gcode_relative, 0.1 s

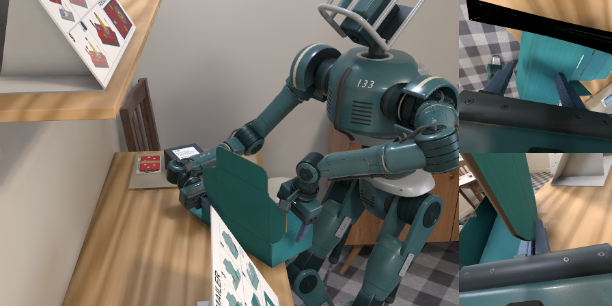R 500 -91 851, -10 96 -25, 99 10 -1, 3. L 407 107 874, 3 -33 -94, 9 -94 33, 72. Base. Camera 1213 1082 1670, -49 -76 -42, -84 55 -2

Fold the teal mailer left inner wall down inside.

T1 G91 G1 X0.0 Y0.0 Z0.0 A0.0 B0.0 C0.0 S0.0
T2 G91 G1 X0.6 Y-3.3 Z-5.5 A3.7 B-0.3 C-0.2 S66.9
